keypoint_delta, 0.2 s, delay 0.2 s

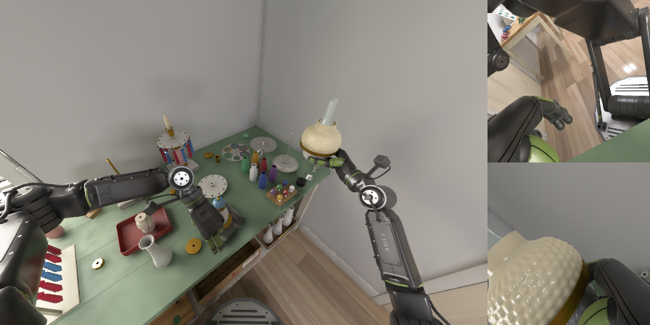R 258 374 453, -82 11 57, 57 0 82, 72, tips 15 5 124, 24 91 126, 5 93 125, -10 43 56, -22 41 51. L -112 532 215, 1 100 0, -68 1 73, 75, tips 15 -2 124, 23 -92 125, 6 -92 125, -10 -40 66, -22 -39 60. Base. Head 1 43. Camera 666, 0 68 73, 100 0 0

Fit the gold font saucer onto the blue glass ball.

R499498500509501512492501487t506555483i496468497m500469493r499499500l500500500 L425564521526501522468501475t500500500m500500500r500500500l500500500 B500500500 E500500
